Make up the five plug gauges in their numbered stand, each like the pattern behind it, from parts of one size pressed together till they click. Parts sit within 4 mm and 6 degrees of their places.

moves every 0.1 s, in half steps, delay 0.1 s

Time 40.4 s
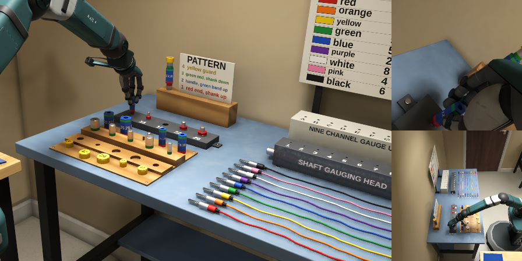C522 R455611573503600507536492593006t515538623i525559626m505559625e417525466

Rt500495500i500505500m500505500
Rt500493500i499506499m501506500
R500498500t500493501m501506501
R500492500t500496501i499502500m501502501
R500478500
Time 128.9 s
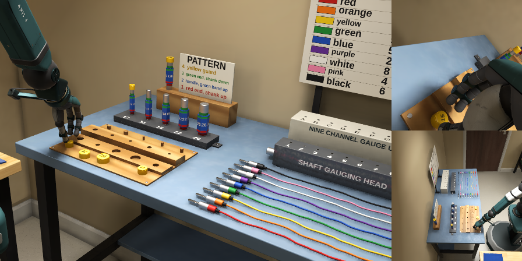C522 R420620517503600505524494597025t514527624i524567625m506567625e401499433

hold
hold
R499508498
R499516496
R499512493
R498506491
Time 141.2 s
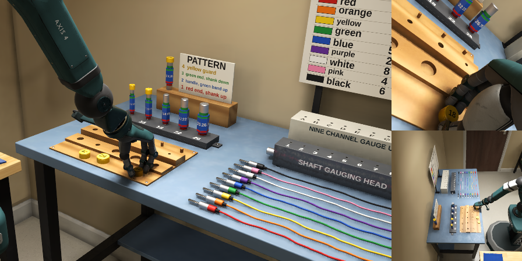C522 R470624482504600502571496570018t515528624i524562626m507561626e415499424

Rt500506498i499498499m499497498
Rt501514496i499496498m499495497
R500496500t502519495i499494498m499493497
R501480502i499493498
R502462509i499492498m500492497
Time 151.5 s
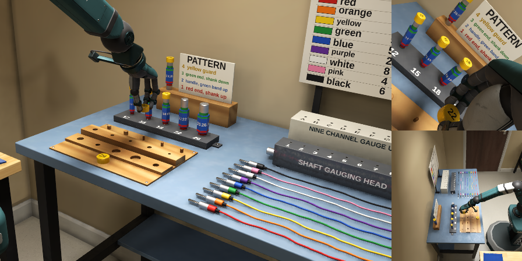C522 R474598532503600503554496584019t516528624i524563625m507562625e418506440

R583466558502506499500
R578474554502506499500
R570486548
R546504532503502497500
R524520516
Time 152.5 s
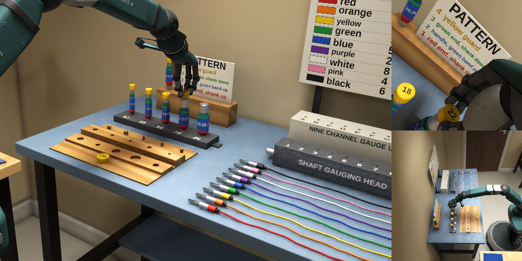C522 R496594548503600503559495581019t516528624i524563625m507562625e429519452

R500510500493496501500t502521493i498490497m499490496
R501512502t502522493
R501512502
R500516500
R499518498
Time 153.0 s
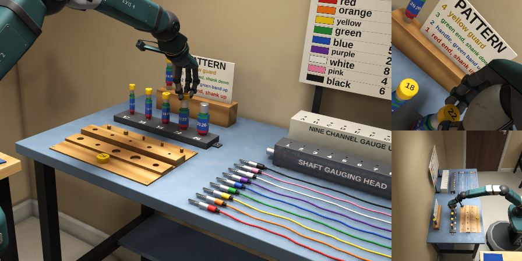C522 R496597548503600500557498582019t516529624i524563625m506563625e430520454

R499516498
R499514498
R499514498
R500516500
R500516500
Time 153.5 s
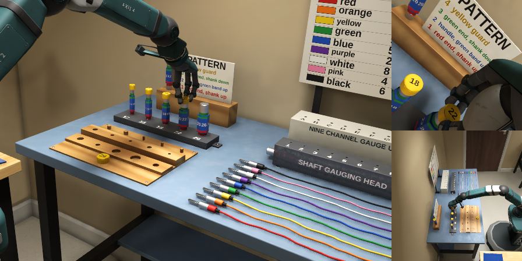C522 R496599548503600501557497582019t516529624i524563625m506562625e431521454

hold
hold
R502506499
R502498499
R500492500
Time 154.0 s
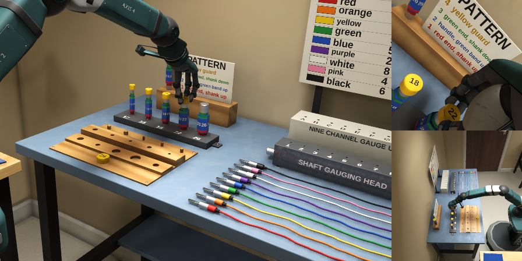C522 R496599548503600501557498582019t516529624i524563625m506562625e431521454

R500488500
R500488500
hold
hold
hold
R499504498t500511497i499494498m500495498
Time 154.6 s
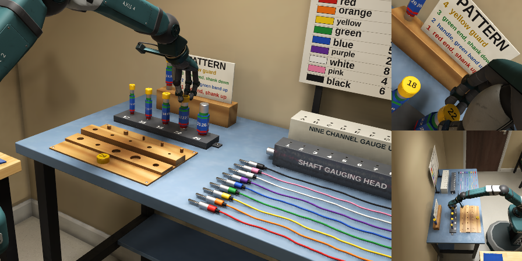C522 R496598548503600500557498582019t516529624i524563625m506562625e430520454

R500512500t500499500i500499500m500499500
R500508500t500498500i500502500m500502500
Rt500496500i500505500m500504500
Rt500493500i500509500m500510500
R500500500t500493500i500509500m500511500
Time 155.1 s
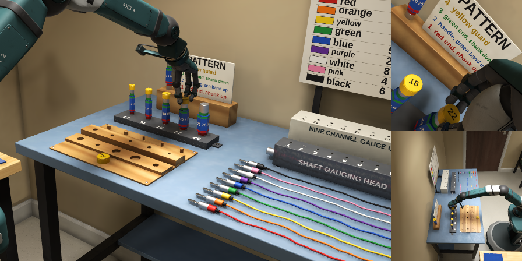C522 R496599548503600500557498582028t516524624i524568625m506567625e431521454

R500498500t500496500i500505500m500507500
R500492500t500499500m501502500
R500478500
R496464495
R474468472
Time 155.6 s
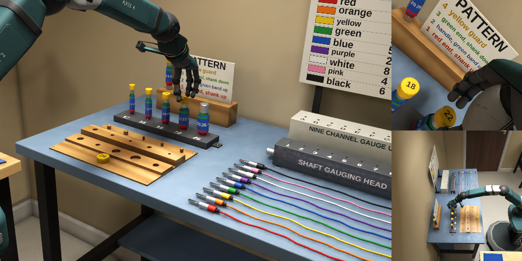C522 R496595547503600500557498582038t515520624i524573625m507573625e430519453

R449480446
R434498432500498500500
R429514429
R428524428498498501500
R428526428498496501500
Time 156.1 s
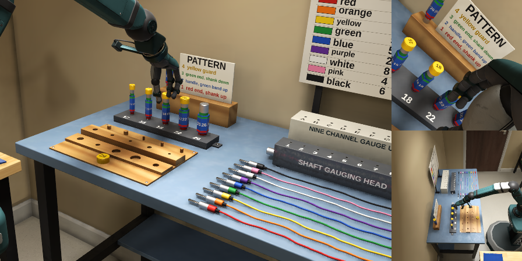C522 R479595530503600501556497583038t516520624i524573625m507573625e418505438

R428526428
R428526428500496500500
R428526428500496500500
R428526428498496501500
R429534432498496501500
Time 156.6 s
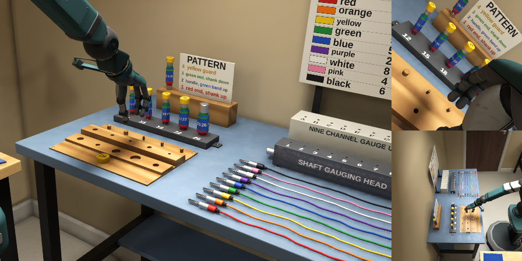C522 R459602510503600502553497585038t516520624i524573625m507573625e407497424

R435542437498496501500
R449554449498496501500
R462562464
R477558480
R491542492
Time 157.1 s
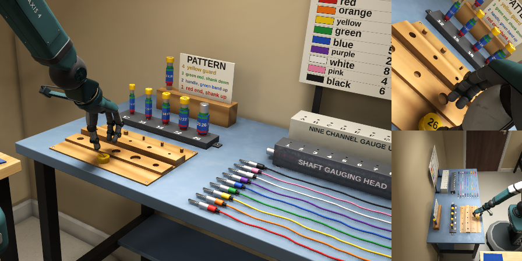C522 R447615498503600502551497586038t516520624i524573625m507573625e404496421

R497522500
R498506501500500500500
R500500500
hold
hold
hold
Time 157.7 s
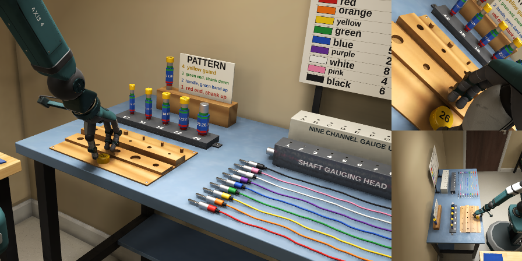C522 R446619498503600502551497586038t515520624i524573625m507573625e406497425

R499510498
R497518497
R497514497
R497508497
R499508498
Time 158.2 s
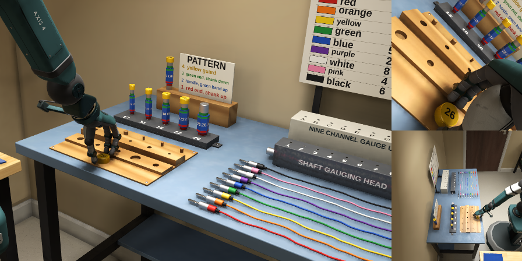C522 R446622497503600502550497586038t515520624i524573625m507573625e407498426

R500510500
hold
R500502500
hold
hold
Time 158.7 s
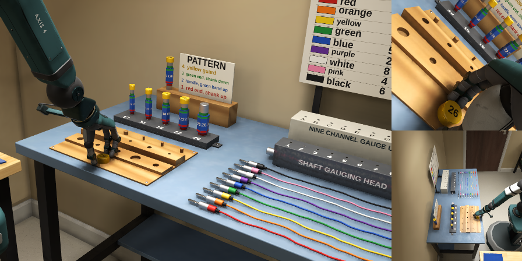C522 R446624497503600502550497586037t515520624i524573625m507573625e408498428

Rt500505500i500495500m500495500
hold
Rt500505500i500495500m500495500
Rt499504500i500495500m500495500
Rt499501500i500495500m500495500
Ri500499500m500499500
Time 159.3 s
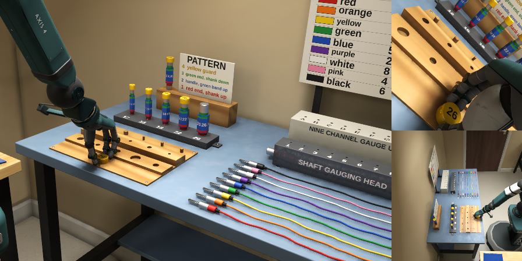C522 R446624497503600502550497586027t515525624i524567626m507567626e408498428

Rt501508498i499498499m500498498
Rt502515496i499496498m499496497
R500496500t502518495i499493498m499493497
R503480500
R510462505i499492498m500492498
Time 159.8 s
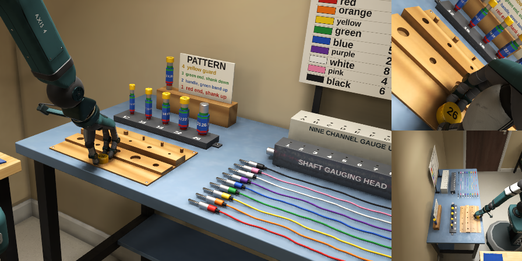C522 R446623497502600502550497586025t515527624i524567625m506567625e407498426

R532450522500504500500t501515496
R557446538500508500500
R574452550500510500500
R582458553500510500500
R586462555502508499500
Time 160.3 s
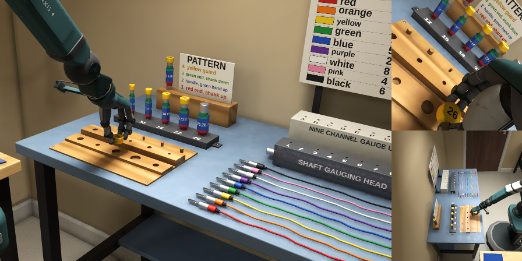C522 R459610506502600502555497583024t515527624i524567625m506566625e409498427

R587462552502508499500
R585462553502508499500
R587464555502508499500
R587464555502506499500
R585464553502506499500
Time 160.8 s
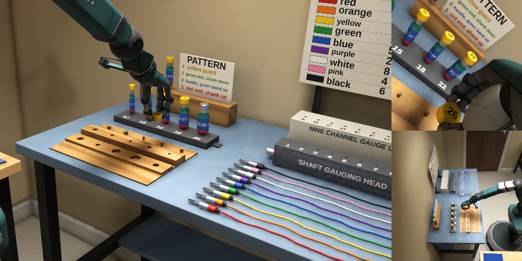C522 R482600521502600502561497579024t515527624i524567625m506566625e420505436

R585464553502506499500
R585466553502506499500
R580474550
R570484545503504497500
R547504531
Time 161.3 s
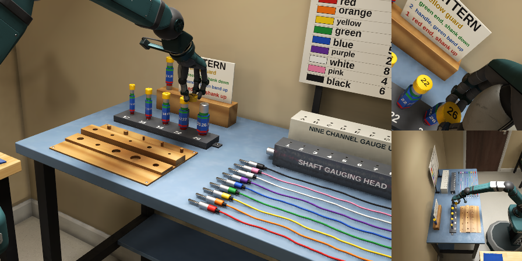C522 R505591536503600502565497576024t515527624i524567625m506566625e432517448

R526520515
R510516505
hold
hold
R499506498497498500500t502518495i498490497m500491496
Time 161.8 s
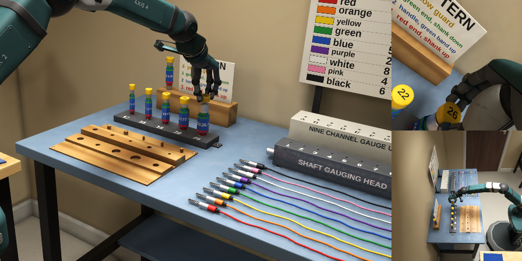C522 R510594539503600503566496575024t515527624i524567625m506566625e435520450

R500512497494496502500t502520494i498489497m500490496
R502514499
R500514500t502521494
R499514498
R499518498
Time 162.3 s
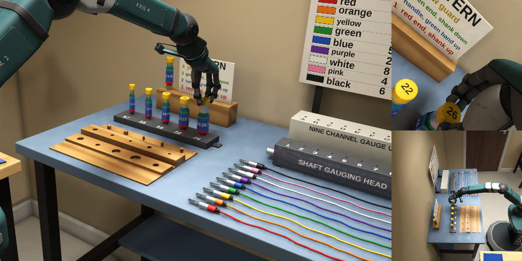C522 R510597539503600500565498576024t516527624i524566625m507566624e435521451

R499522498498500501500
R499524498
R500514500t501518495i499490498m499492498
R499516498t501520494i499489497m499491497
Rt501521494
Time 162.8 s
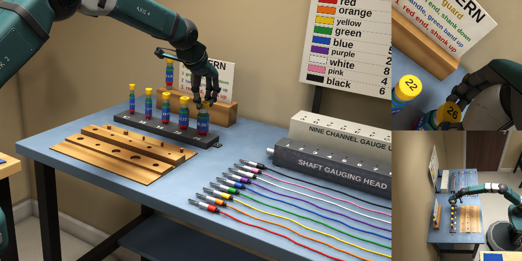C522 R510599539503600500565498576024t516527624i524566625m506566624e436522451

hold
R499514498
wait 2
R499506498
R500498500
R500492500
